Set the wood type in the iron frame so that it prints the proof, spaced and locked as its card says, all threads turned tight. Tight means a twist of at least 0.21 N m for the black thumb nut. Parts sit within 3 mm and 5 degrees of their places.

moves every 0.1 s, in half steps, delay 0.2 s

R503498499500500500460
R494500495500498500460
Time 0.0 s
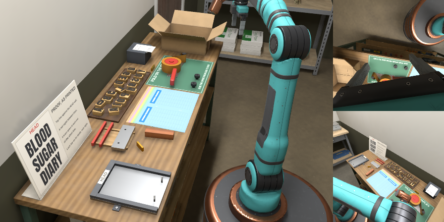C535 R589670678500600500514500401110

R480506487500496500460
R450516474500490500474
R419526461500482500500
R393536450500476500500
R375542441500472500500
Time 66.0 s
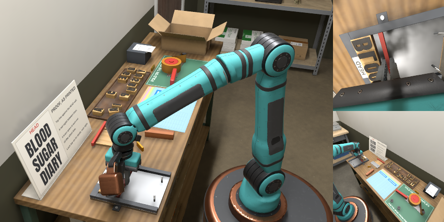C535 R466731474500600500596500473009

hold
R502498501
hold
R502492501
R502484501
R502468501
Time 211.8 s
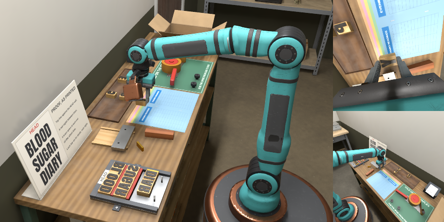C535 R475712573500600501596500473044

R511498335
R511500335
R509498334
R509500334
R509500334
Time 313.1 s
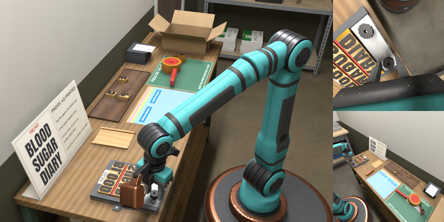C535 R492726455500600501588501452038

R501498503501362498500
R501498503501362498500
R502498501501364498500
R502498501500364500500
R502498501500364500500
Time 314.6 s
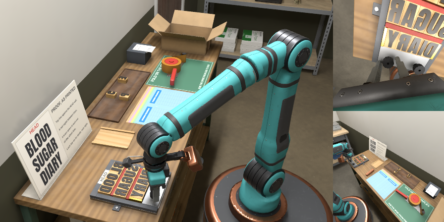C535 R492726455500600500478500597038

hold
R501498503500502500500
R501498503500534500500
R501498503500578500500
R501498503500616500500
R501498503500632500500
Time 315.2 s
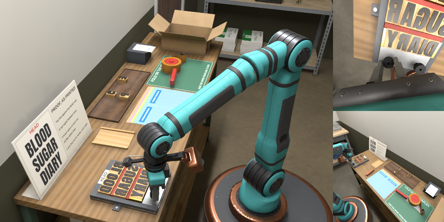C535 R492726455500600500494500600029

R501498503500636500500
R501498503500638500500
R503498504500640500500
R503498504500640500500
R503498504500638500500
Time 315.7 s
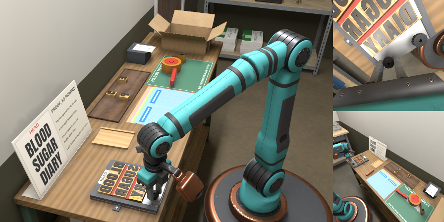C535 R492726455500600500573500568029

R503498504500638500500
R503498504500638500500
R503498504500638500500
R503498504500638500500
R503498504500638500500
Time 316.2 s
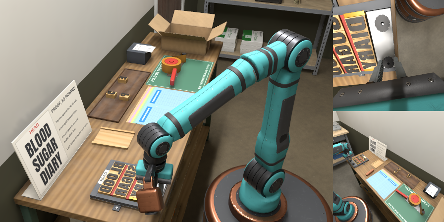C535 R492726455500600500596500473029

R503498504500640500500
R503498504500640500500
R503498504500640500500
R503498504500638500500
R503498504500638500500
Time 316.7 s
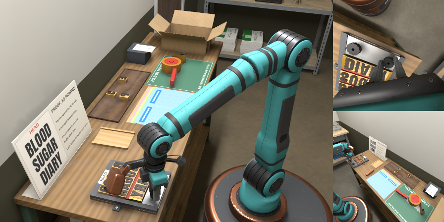C535 R492726455500600500527500404029

R503498504500638500500
R503498504500638500500
R503498504500638500500
R503498504500638500500
R503498504500640500500
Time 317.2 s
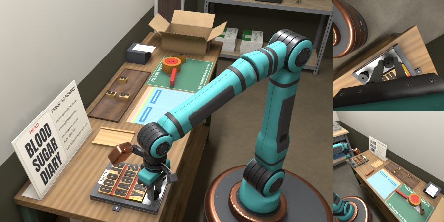C535 R492726455500600500433500426029

R503498504500640500500
R503498504500638500500
R503498504501622498500
R503498504501580498500
hold
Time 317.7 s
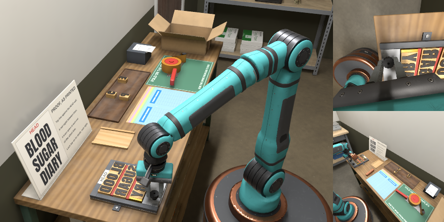C535 R492726455499600500402499518029

hold
hold
hold
R501498503500500500510
R501498503500500500509
hold
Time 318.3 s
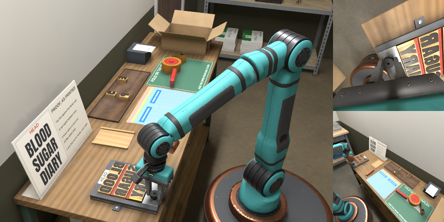C535 R492726455500600500409500542029

hold
R502496501500484500500
R502496501500442500500
R502496501500400500500
R502498501500372500500
R502498501500364500500
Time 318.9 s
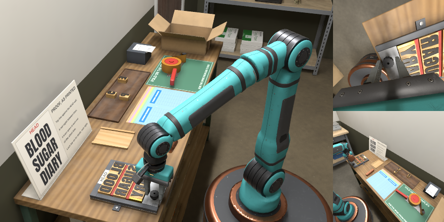C535 R492726455500600500406500533038

R504498502500362500500
R504498502500362500500
R501498503500362500500
R501498503500364500500
R501496503499364502500
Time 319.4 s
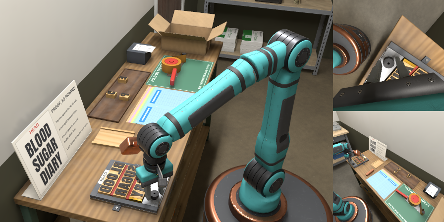C535 R493726455500600500420500440038

R502496501497364501500
R502496501497362501500
R502498501498362499500
R501498503500362500500
R501498503500364500500
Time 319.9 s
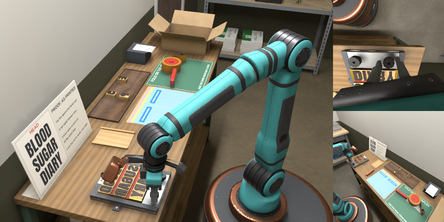C535 R492726455500600500509500400038

R501498503500364500500
R502498501498364499500
R502498501498362499500
R502498501498362499500
R501496503500362500500
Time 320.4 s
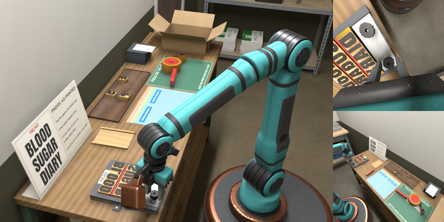C535 R492726455500600501589501455038

R501496503501364498500
R502496501501364498500
R502498501501364498500
R502498501500362500500
R502498501500362500500
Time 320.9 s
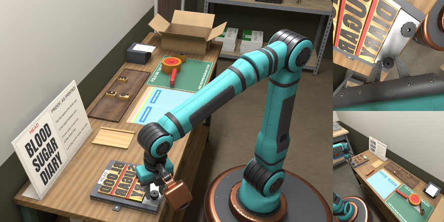C535 R492726455500600500579500561038

R502498501500362500500
R502498501501368498500
R501498503501404498500
hold
hold
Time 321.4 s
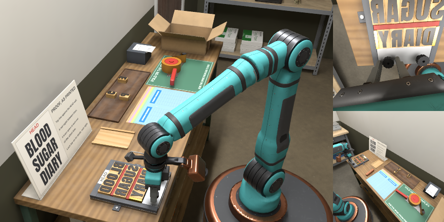C535 R493726455500600500500500600038

hold
hold
R502498501500500500480
hold
hold
hold
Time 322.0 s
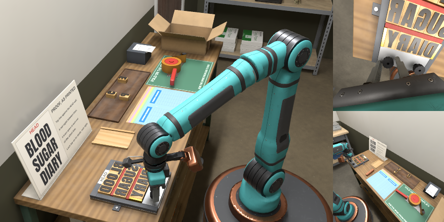C535 R492726455500600500478500598038

R501498503499520502500
R501498503501562503500
R501498503500606500500
R501498503500630500500
R501498503500638500500
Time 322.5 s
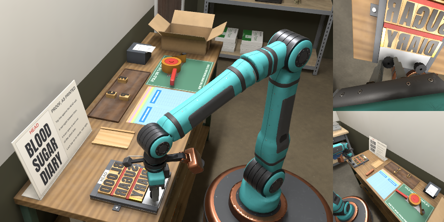C535 R492726455500600500489500599028

R501498503500638500500
R501498503500638500500
R503498504500638500500
R503498504500638500500
R503498504500638500500
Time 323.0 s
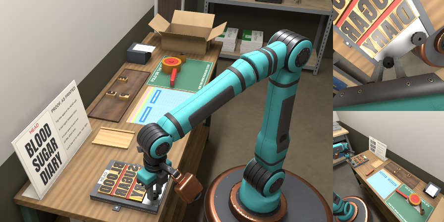C535 R492726455500600500576500564028

R503498504500638500500
R503498504500638500500
R503498504502638501500
R503498504502638501500
R503498504502638501500
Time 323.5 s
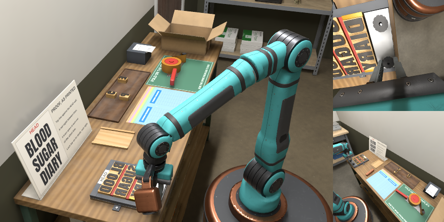C535 R492726455500600500595500469028

R503498504502638501500
R503498504502638501500
R503498504502638501500
R503498504502638501500
R503498504502638501500
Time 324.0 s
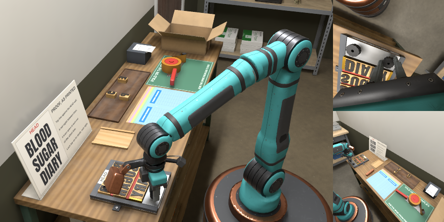C535 R492726455500600499514499401028

R503498504502640501500
R503498504502640501500
R503498504501638498500
R503498504501638498500
R503498504501638498500
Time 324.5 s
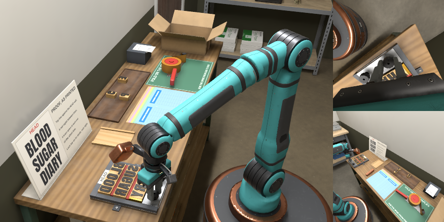C535 R492726455500600500429499429028

R503498504501638498500
R503498504501630498500
R503498504501594498500
hold
hold
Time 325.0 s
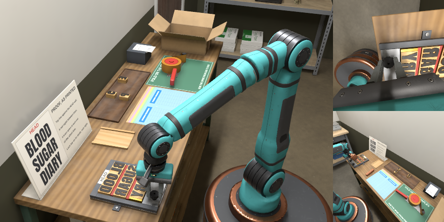C535 R492726455499600500402499522028

hold
hold
R501498503500500500510
hold
hold
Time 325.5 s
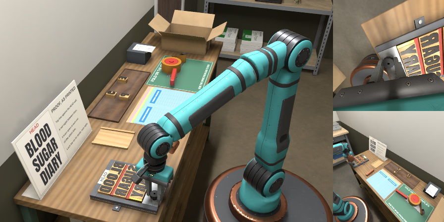C535 R492726455500600500409500542028

hold
R502496501500492500500
R502496501500456500500
R502496501500412500500
R502498501500378500500
R502498501500364500500
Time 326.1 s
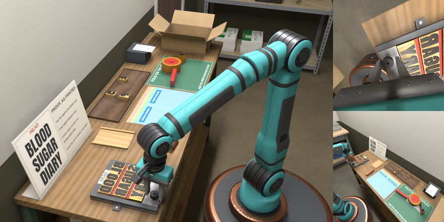C535 R492726455500600500407500537038

R504498502500362500500
R504498502500362500500
R503498504500364500500
R501498503500364500500
R501496503497364501500
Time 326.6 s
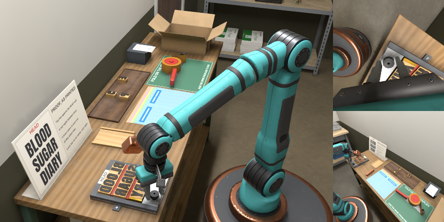C535 R493726455500600500416500445038

R502496501497362501500
R502496501497362501500
R502498501500362500500
R502498501500364500500
R501498503500364500500
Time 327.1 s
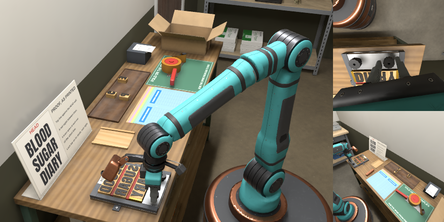C535 R493726455500600500513500401038

R501498503498364499500
R501498503498362499500
R502498501498362499500
R502498501500362500500
R502496501500364500500
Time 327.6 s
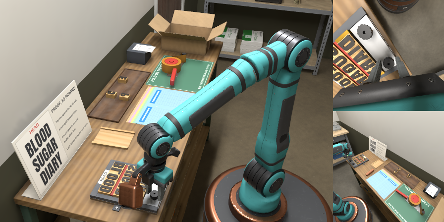C535 R492726455500600500586500450038

R501496503500364500500
R501496503501364498500
R501498503501362498500
R502498501501362498500
R502498501501362498500
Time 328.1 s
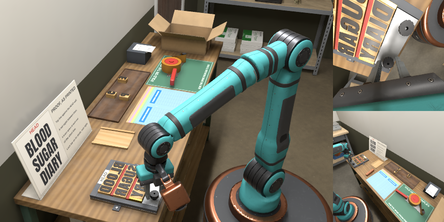C535 R493726455499600500588501547038

R502498501501364498500
R502498501500364500500
R502498501500392500500
R502498501500434500500
hold
